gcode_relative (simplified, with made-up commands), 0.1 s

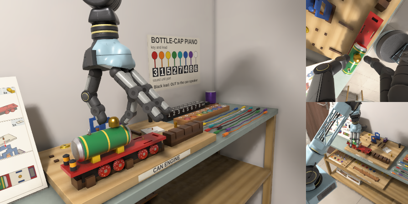R 676 202 161, 0 0 -100, -84 -54 0, 40, tips 0 -33 176, 30 125 157, 0 30 178, -30 125 157. Camera 229 402 280, 80 -57 -19, -59 -81 -6

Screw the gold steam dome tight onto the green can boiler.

G91 G1 X0.0 Y0.0 Z0.0 A0.0 B0.0 C0.0 S34.8
M100 (thumb) 0.0 4.1 0.1
M100 (middle) 0.0 -2.5 0.3
